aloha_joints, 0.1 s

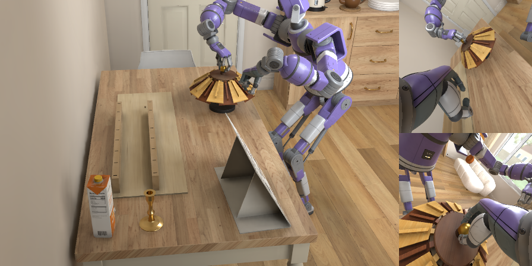R joints 148 38 -120 93 -32 68 98, 467 -94 224, 0 -1 -100, -47 88 -1, 24, tips 15 28 123, 24 66 125, 6 67 125, -10 43 56. L joints 97 60 -38 88 -76 87 107, 555 299 273, 39 0 -92, 0 100 0, 10, tips 17 -29 106, 18 -65 108, 6 -44 74, -10 -41 65. Torso joints 359. Base. Camera 1503 1911 1147, -36 -79 -50, -91 41 1
[1.690, 1.054, -0.655, 1.531, -1.331, 1.512, 1.870, 0.10, 0.017, -0.029, 0.106, 0.018, -0.065, 0.108, 0.006, -0.044, 0.074, -0.010, -0.041, 0.065, 2.585, 0.664, -2.099, 1.627, -0.561, 1.193, 1.707, 0.24, 0.015, 0.028, 0.123, 0.024, 0.066, 0.125, 0.006, 0.067, 0.125, -0.010, 0.043, 0.056, 0.359, 0.000, 0.000, 0.000]

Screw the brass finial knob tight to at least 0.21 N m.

[1.692, 1.053, -0.656, 1.531, -1.333, 1.512, 1.872, 0.10, 0.018, -0.030, 0.106, 0.018, -0.065, 0.108, 0.006, -0.044, 0.074, -0.010, -0.041, 0.066, 2.657, 0.815, -2.125, 1.862, -0.768, 0.870, 2.253, 0.09, 0.016, 0.041, 0.120, 0.022, 0.060, 0.123, 0.006, 0.059, 0.122, -0.010, 0.042, 0.056, 0.359, 0.000, 0.000, 0.000]
